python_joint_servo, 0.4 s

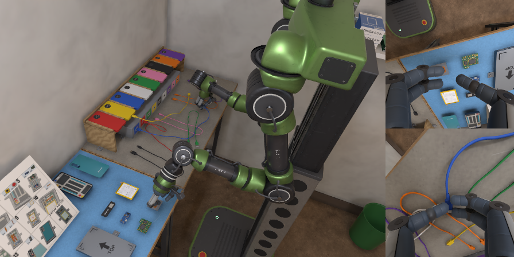R joints 13 -2 98 -42 -105 -77, 412 -377 34, 4 -7 -100, 54 84 -3, 3, tips 0 -10 129, 12 10 130, -12 10 131. L joints 12 -26 133 -33 -81 -123, 328 333 121, 8 1 -100, 34 94 3, 19, tips 0 18 129, 12 -17 131, -12 -17 131. Torso joints 749. Base. Camera 71 883 1063, 22 -70 -68, -92 -37 9
right.servo_j([0.225, -0.036, 1.715, -0.731, -1.826, -1.337])
right.gripper.move(0.003)
right.move_thumb(0.000, -0.010, 0.129)
right.move_index(0.012, 0.010, 0.130)
right.move_middle(-0.012, 0.010, 0.131)
left.servo_j([0.214, -0.446, 2.317, -0.574, -1.408, -2.145])
left.gripper.move(0.019)
left.move_thumb(0.000, 0.018, 0.129)
left.move_index(0.012, -0.017, 0.131)
left.move_middle(-0.012, -0.017, 0.131)
torso.move(0.749)
base.move(0.000, 0.000, 0.000)

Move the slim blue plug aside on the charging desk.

right.servo_j([0.228, -0.124, 1.717, -0.722, -1.750, -1.295])
right.gripper.move(0.000)
right.move_thumb(0.000, -0.007, 0.127)
right.move_index(0.012, 0.006, 0.129)
right.move_middle(-0.012, 0.006, 0.129)
left.servo_j([0.214, -0.445, 2.316, -0.575, -1.408, -2.144])
left.gripper.move(0.018)
left.move_thumb(0.000, 0.018, 0.130)
left.move_index(0.012, -0.018, 0.131)
